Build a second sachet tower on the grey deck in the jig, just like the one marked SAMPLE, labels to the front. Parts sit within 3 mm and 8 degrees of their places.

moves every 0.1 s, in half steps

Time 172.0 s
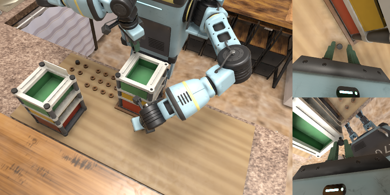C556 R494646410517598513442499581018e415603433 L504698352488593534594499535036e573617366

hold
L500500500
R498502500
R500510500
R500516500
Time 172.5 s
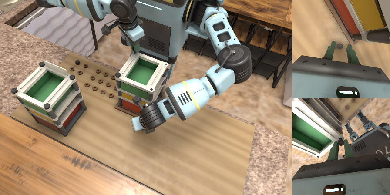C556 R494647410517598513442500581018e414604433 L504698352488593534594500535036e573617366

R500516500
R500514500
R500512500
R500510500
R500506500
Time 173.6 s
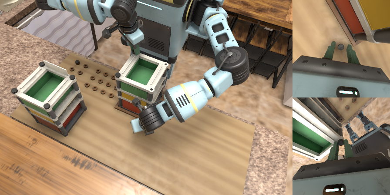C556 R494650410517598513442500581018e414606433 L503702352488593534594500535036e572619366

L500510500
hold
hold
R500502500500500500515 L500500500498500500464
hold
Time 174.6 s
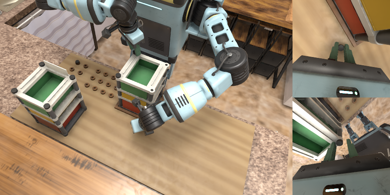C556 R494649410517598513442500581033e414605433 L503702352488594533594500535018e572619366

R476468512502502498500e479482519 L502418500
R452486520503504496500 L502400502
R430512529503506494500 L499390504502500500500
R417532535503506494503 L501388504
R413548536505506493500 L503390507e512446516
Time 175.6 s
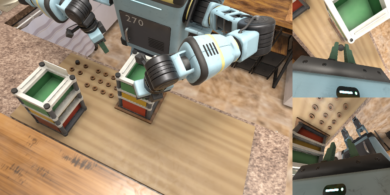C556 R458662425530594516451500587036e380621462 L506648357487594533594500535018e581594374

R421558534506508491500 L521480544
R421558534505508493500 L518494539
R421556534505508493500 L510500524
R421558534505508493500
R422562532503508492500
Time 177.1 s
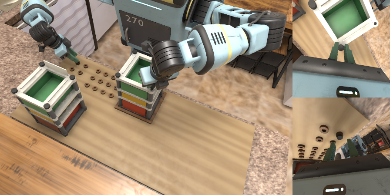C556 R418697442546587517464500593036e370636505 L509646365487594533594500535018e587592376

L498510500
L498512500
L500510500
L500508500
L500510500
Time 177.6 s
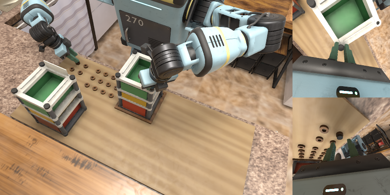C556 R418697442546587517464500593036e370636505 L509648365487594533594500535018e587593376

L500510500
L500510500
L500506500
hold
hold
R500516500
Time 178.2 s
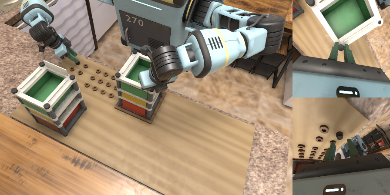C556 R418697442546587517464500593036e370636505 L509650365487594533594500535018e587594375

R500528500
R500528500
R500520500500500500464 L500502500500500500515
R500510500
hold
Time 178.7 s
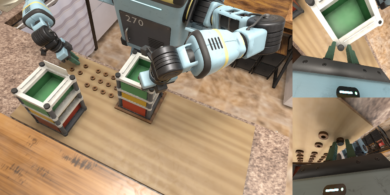C556 R418702441546587517464501593020e370638504 L509650365487593533594500535033e587594375

hold
R502500502 L500496500
R502478500500502500500 L502480500498498500500
R506452499500504500500 L508462499496490499500
R519422493500506500500 L536458502492472497500
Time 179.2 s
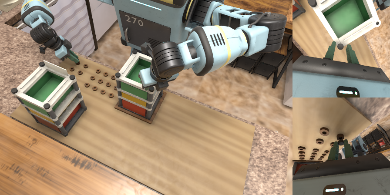C556 R419698441546587516466501594018e370636505 L510646365487594531592500538033e589592377

R535408485500506500500 L566466503487454492500
R553406476500508500500e499472469 L589480500484438489500e592498544
R565414472502510500500e500472453 L597492500484428485500e595522538
R575424466502512498500e502476441 L599498500487426482500e586534534
R581434463500512498500 L597500502487426480500e574542530
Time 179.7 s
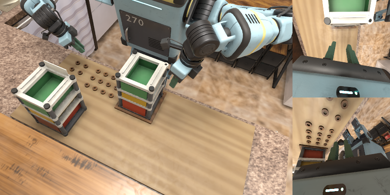C556 R433674435547587513474500596018e370630496 L532641365486598510557499582033e611595387

R585440461498512498500 L597500504489430480500
R589444462500512500500 L596500506493436481500
R592448458500512500500 L578500507497452483500
R592452458500512498500e530466414 L552500504500472490500
R592452456500514498500 L524500500501486494500
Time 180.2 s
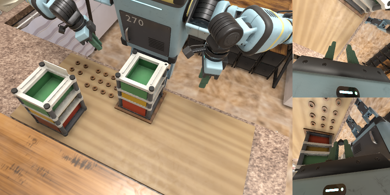C556 R457659425548587508484499599018e375623473 L554641367498600500511500599033e624603394

R590452458498514500500
R592452458498512500500
R592452458498512498500
R592450458500514498500e562450429 L502500500
R592450458500514500500
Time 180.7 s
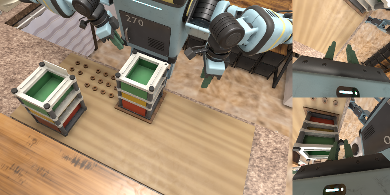C556 R482646414549587502497499600018e390611451 L555641366500600500509500600033e625603394

R592452458498512500500
R594454459498512498500
R594458459500512498500
R594464459500512500500
R594478457498510500500e587466462
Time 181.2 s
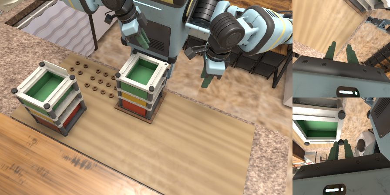C556 R508635403548587497508499600018e412600436 L555641367500600500509500600033e625603394

R592496458498510500500
R575524466500508500500
R553548474500508498500
R529554484498506498500
R509546493
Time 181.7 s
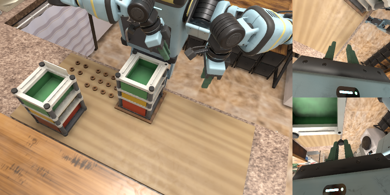C556 R526641395548587493515499599018e428600429 L555641366500600500509500600033e625603394

R500528498500502500500
hold
hold
hold
R498508502
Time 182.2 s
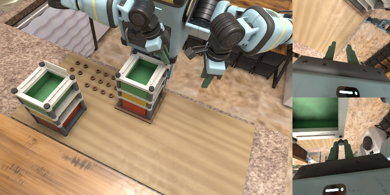C556 R526645394548587493516499599018e428601428 L555641367499600500509500600033e625603394

R496514501
R498514502
R500510500
R500510500
R500510500
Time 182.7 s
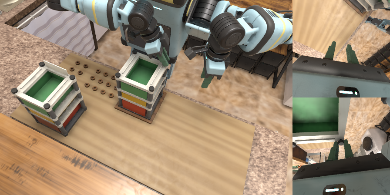C556 R525648395548587493516499599018e427603428 L555641367499600500509500600033e625603394

R498510500
R500510500
R500506500
hold
hold
R500504500500500500515
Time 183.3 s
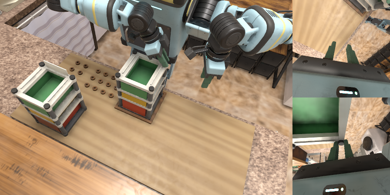C556 R525649395549587493516499599018e427603428 L555641367499600500509500600033e625603394

hold
hold
hold
R498498500502500502500
R496482501
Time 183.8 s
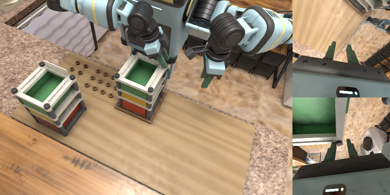C556 R525649395548587493516499599033e426603428 L555641367500600500509500600033e625603394

R478472509502500502500
R450474518501500504500
R424482530501498508500e442480533
R407486535502498511500
R398490538502498512500
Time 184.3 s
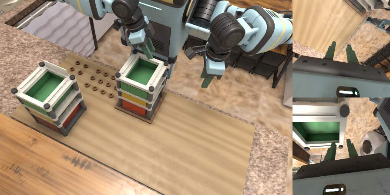C556 R507643401543590494516499599033e415599434 L555641367499600500509500600033e625603394

R398492538502498514500
R398494538504498515500
R398496540504498515500
R396496540504496515500e437496561
R396496540503496517500e447490562
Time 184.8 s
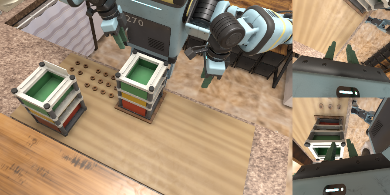C556 R480641411531595496513499599033e397598449 L555641367499600500509500600033e625603394

R398496540503498517500
R398496538503498517500
R398494538503498517500
R397494538503496517500
R396496540501496516500e462508571
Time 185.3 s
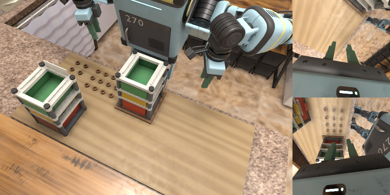C556 R452640422517599499511500599033e383599467 L555641366499600500509500600033e625603394

R396496540501498516500e463508577
R397496538502498514500e467514576
R397496538504498515500e472518570
R401498536502498514500e476520569
R405502535502498512500e478522571
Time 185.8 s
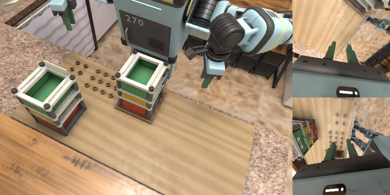C556 R425639432504600499509500600033e375604487 L555641366499600500509500600033e625603394

R420504531502498511500e484522558
R442510521
R468510511501500504500
R487506504
hold
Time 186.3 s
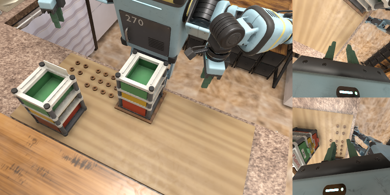C556 R414641436500600500508500600033e372608497 L555641366499600500509500600033e625602394

hold
hold
hold
hold
hold
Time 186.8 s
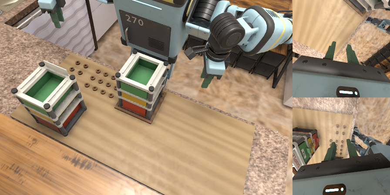C556 R414641436500600500508500600033e372608497 L555641367499600500509500600033e625602394

hold
hold
hold
hold
hold
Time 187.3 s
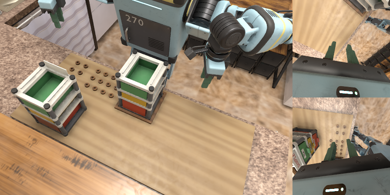C556 R414641436500600500508500600033e372608497 L555641367499600500509500600033e625602394

done
